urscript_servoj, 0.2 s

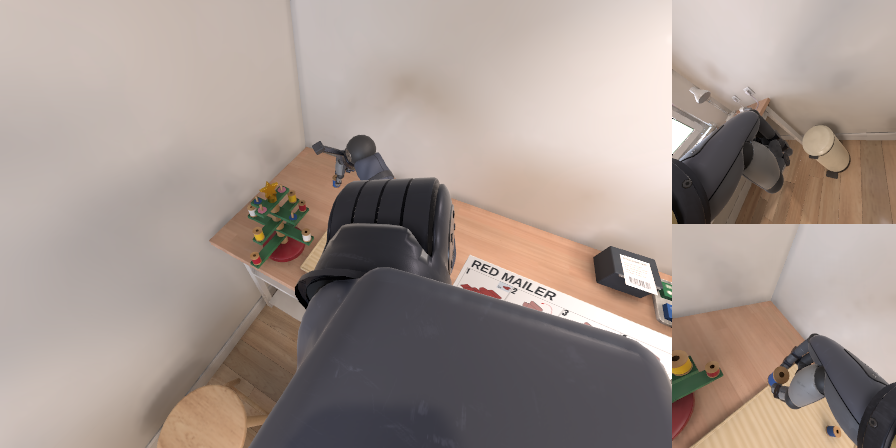R joints -20 25 58 104 24 -73 30, 275 -673 209, 19 6 -98, 34 -94 1, 11, tips 15 28 124, 16 63 125, 7 45 63, -10 43 56, -22 42 51. L joints 9 79 -75 121 -27 -64 125, 337 410 119, 23 12 -97, -88 -41 -26, 0, tips 21 -44 80, 18 -48 125, 6 -43 74, -10 -40 66, -22 -39 60. Torso joints 881. Base. Head -71 52. Camera 74 -71 785, 20 -58 -79, -95 -32 0
servoj([-0.3434, 0.4369, 1.0062, 1.8091, 0.4243, -1.2662, 0.5293]) # right
rq_move(226) # right
set_thumb([0.015, 0.028, 0.124]) # right
set_index([0.016, 0.063, 0.125]) # right
set_middle([0.007, 0.045, 0.063]) # right
set_ring([-0.010, 0.043, 0.056]) # right
set_little([-0.022, 0.042, 0.051]) # right
servoj([0.1539, 1.3844, -1.3059, 2.1065, -0.4799, -1.1251, 2.1762]) # left
rq_move(255) # left
set_thumb([0.021, -0.044, 0.080]) # left
set_index([0.018, -0.048, 0.125]) # left
set_middle([0.006, -0.043, 0.074]) # left
set_ring([-0.010, -0.040, 0.066]) # left
set_little([-0.022, -0.039, 0.060]) # left
set_torso([0.881])
set_base([0.000, 0.000, 0.0000])
set_head([-1.2400, 0.9092])

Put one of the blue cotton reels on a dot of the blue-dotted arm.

servoj([-0.3049, 0.3835, 0.9294, 1.9920, 0.3088, -1.4078, 0.6592]) # right
rq_move(255) # right
set_thumb([0.016, 0.040, 0.121]) # right
set_index([0.017, 0.051, 0.121]) # right
set_middle([0.007, 0.045, 0.062]) # right
servoj([0.1539, 1.3847, -1.3059, 2.1064, -0.4801, -1.1241, 2.1766]) # left
set_thumb([0.022, -0.045, 0.081]) # left
set_index([0.017, -0.048, 0.125]) # left
set_middle([0.006, -0.043, 0.075]) # left
set_base([0.000, 0.000, 0.0001])
